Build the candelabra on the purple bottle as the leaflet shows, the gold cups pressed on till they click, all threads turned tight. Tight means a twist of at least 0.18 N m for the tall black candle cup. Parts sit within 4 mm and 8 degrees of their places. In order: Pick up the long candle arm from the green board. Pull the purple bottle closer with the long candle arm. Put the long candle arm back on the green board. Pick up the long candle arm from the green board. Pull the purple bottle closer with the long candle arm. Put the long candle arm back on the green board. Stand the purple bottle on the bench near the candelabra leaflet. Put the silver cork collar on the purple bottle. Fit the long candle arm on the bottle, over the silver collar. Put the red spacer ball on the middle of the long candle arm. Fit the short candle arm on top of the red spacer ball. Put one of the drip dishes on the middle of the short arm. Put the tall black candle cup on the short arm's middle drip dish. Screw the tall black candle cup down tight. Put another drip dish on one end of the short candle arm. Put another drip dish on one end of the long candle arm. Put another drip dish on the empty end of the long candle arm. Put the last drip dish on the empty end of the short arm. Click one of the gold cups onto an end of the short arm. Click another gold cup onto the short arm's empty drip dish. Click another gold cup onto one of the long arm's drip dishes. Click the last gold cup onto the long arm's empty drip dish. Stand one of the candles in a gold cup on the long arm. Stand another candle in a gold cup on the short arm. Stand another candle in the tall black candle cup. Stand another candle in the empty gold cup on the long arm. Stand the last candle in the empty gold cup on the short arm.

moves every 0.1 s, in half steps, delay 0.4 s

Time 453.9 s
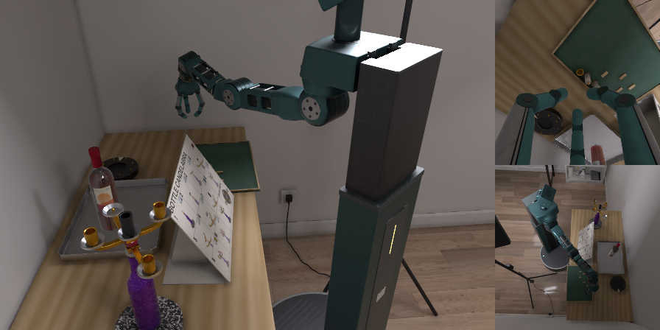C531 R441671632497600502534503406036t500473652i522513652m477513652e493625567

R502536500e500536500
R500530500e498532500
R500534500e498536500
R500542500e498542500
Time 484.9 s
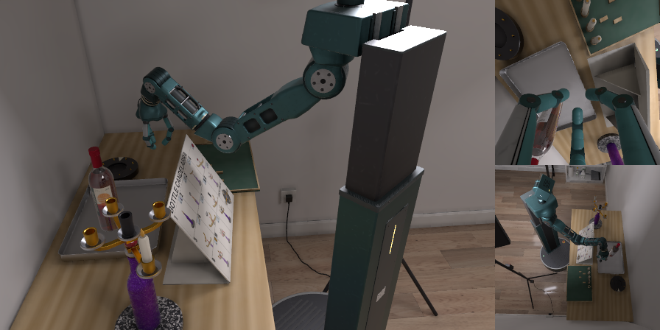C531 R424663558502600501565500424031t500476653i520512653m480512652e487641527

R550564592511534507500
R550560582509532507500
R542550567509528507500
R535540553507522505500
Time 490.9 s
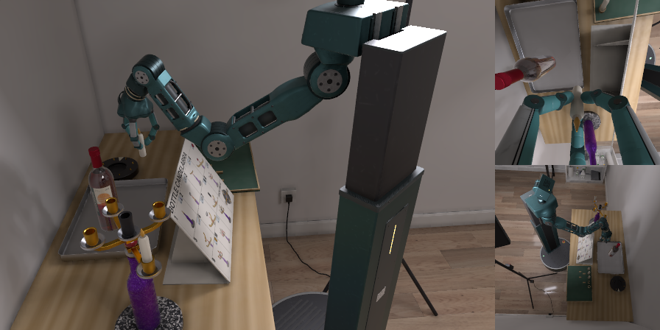C531 R422640513498600503586503450014t500484650i513507650m487508650e479635506

R499472372500474498500
R500472369498474498500
R502474369498474500500
R503474371498476500500
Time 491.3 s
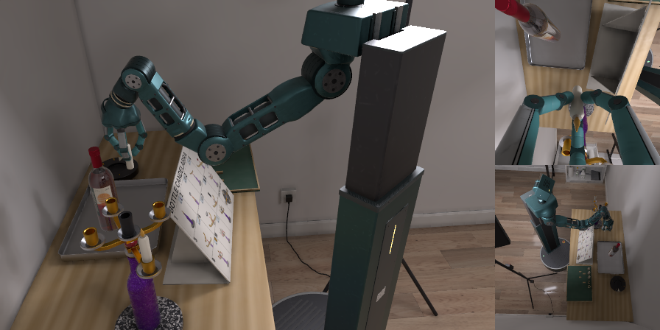C531 R420634486498600503594503467014t500484650i513507650m487508650e478630490

R503476371500476500500
R503476371498474500500
R505478371498474498500
R505480377498476498500
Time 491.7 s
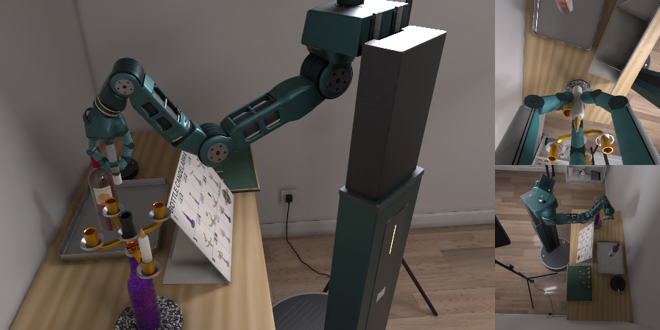C531 R420628459498600502599502485014t500484650i513507650m487508650e478621475

R504482385498478500500
R503484403498482502500
R501488426498486502500
R499492448498490500500
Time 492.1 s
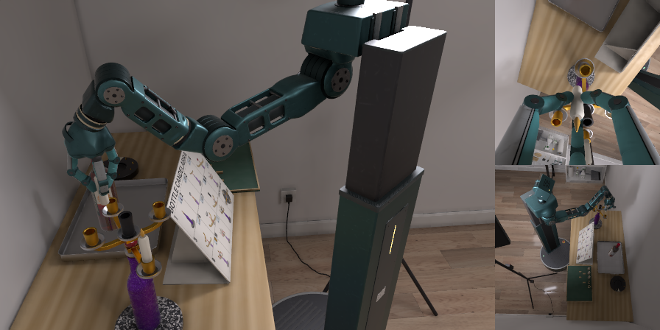C531 R421624432500600502600500503014t500484650i513507650m487508650e481610462

R499494466498492500500
R499496484
R499498494
hold
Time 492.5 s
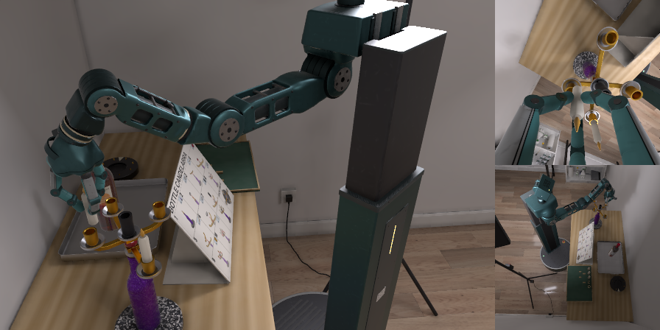C531 R422621414500600502599500515014t500484650i513507650m487508650e485596453

hold
R496508504498500500500
R494516505
R494520505498500500500
R498518500
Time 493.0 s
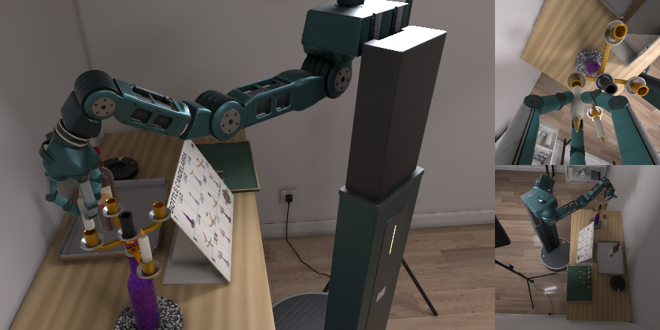C531 R422620410500600501598500518014t500484650i513507650m487508650e485590451

R500518500
R502518500
R502518500
R500516500
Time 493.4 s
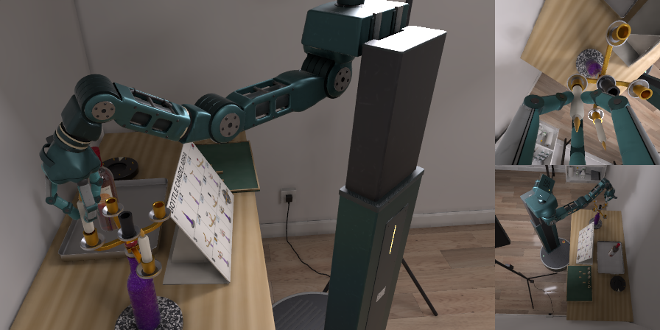C531 R421623411500600500598500518014t500484650i513507650m487508650e485593452

R500508500
hold
hold
hold
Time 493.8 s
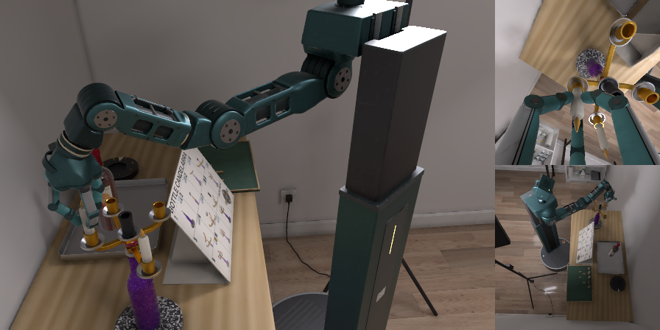C531 R421627411500600500598501518014t500484650i513507650m487508650e485597452

Rt500504499i495496498m505497498
R500502500500502500500t500499500i499500500m501500500
R500502500500504500500i501500500m499500500
Rt500499500i501501500m499501500
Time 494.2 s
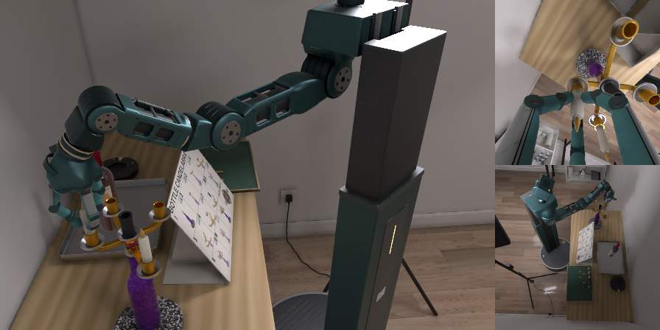C531 R421628411499600499598501518014t500484650i513507650m487508650e485597452

R500502500500504500500t500498500i502501500m498501500
R500498500
R500480500
R500458500t500498501i503502501m498501501
